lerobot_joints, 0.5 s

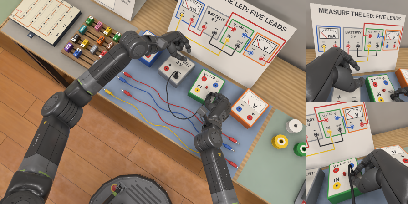R joints 56 4 -74 60 3 -40 118, 647 91 874, 35 63 -69, 91 -40 10, 0, tips 16 37 123, 16 57 125, 6 45 62, -10 43 56, -22 42 51. L joints 52 34 -32 64 68 -49 33, 678 254 975, 18 -68 -71, -97 -26 0, 10, tips 16 -29 125, 16 -64 126, 6 -44 74, -10 -41 65, -22 -39 59. Torso joints 340. Base. Camera 287 53 1873, 19 18 -96, 66 -75 -1
{"right_j1.pos": 56.2, "right_j2.pos": 4.5, "right_j3.pos": -74.3, "right_j4.pos": 59.9, "right_j5.pos": 3.0, "right_j6.pos": -40.1, "right_j7.pos": 118.4, "right_grip.pos": 0, "right_thumb_x.pos": 16.1, "right_thumb_y.pos": 36.8, "right_thumb_z.pos": 123.1, "right_index_x.pos": 16.1, "right_index_y.pos": 57.0, "right_index_z.pos": 125.2, "right_middle_x.pos": 6.2, "right_middle_y.pos": 45.4, "right_middle_z.pos": 62.4, "right_ring_x.pos": -10.0, "right_ring_y.pos": 43.2, "right_ring_z.pos": 56.0, "right_little_x.pos": -22.0, "right_little_y.pos": 41.7, "right_little_z.pos": 50.8, "left_j1.pos": 51.7, "left_j2.pos": 34.4, "left_j3.pos": -32.4, "left_j4.pos": 63.9, "left_j5.pos": 68.3, "left_j6.pos": -48.8, "left_j7.pos": 33.2, "left_grip.pos": 10, "left_thumb_x.pos": 15.5, "left_thumb_y.pos": -28.8, "left_thumb_z.pos": 124.7, "left_index_x.pos": 15.6, "left_index_y.pos": -64.0, "left_index_z.pos": 125.5, "left_middle_x.pos": 6.2, "left_middle_y.pos": -43.6, "left_middle_z.pos": 73.8, "left_ring_x.pos": -9.8, "left_ring_y.pos": -40.7, "left_ring_z.pos": 65.5, "left_little_x.pos": -21.6, "left_little_y.pos": -39.4, "left_little_z.pos": 59.1, "t1.pos": 340.1, "forward.pos": 0.0, "left.pos": 0.0, "turn_left.pos": 0.0}

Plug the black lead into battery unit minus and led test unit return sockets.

{"right_j1.pos": 54.5, "right_j2.pos": 3.4, "right_j3.pos": -75.0, "right_j4.pos": 57.2, "right_j5.pos": -2.7, "right_j6.pos": -38.4, "right_j7.pos": 121.6, "right_grip.pos": 0, "right_thumb_x.pos": 20.2, "right_thumb_y.pos": 66.6, "right_thumb_z.pos": 108.3, "right_index_x.pos": 22.2, "right_index_y.pos": 28.2, "right_index_z.pos": 110.9, "right_middle_x.pos": 6.1, "right_middle_y.pos": 45.5, "right_middle_z.pos": 62.4, "right_ring_x.pos": -10.2, "right_ring_y.pos": 42.6, "right_ring_z.pos": 55.8, "right_little_x.pos": -21.4, "right_little_y.pos": 41.2, "right_little_z.pos": 51.1, "left_j1.pos": 51.9, "left_j2.pos": 34.2, "left_j3.pos": -32.4, "left_j4.pos": 63.2, "left_j5.pos": 68.5, "left_j6.pos": -48.8, "left_j7.pos": 32.7, "left_grip.pos": 11, "left_thumb_x.pos": 14.6, "left_thumb_y.pos": -28.1, "left_thumb_z.pos": 124.5, "left_index_x.pos": 15.9, "left_index_y.pos": -63.7, "left_index_z.pos": 125.5, "left_middle_x.pos": 6.0, "left_middle_y.pos": -44.0, "left_middle_z.pos": 73.4, "left_ring_x.pos": -9.8, "left_ring_y.pos": -40.6, "left_ring_z.pos": 64.7, "left_little_x.pos": -21.2, "left_little_y.pos": -39.3, "left_little_z.pos": 58.6, "t1.pos": 340.2, "forward.pos": -0.1, "left.pos": 0.1, "turn_left.pos": 0.0}
